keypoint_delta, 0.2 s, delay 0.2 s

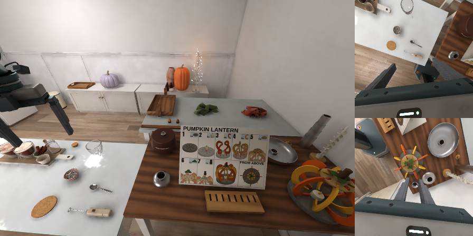R 682 316 265, -1 100 0, 61 0 80, 33. L -443 287 312, 0 100 0, 91 0 41, 128. Base. Camera 639, 0 56 83, 100 0 0

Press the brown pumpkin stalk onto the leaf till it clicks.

R531487497500501503505501499 L500500500 B500500500
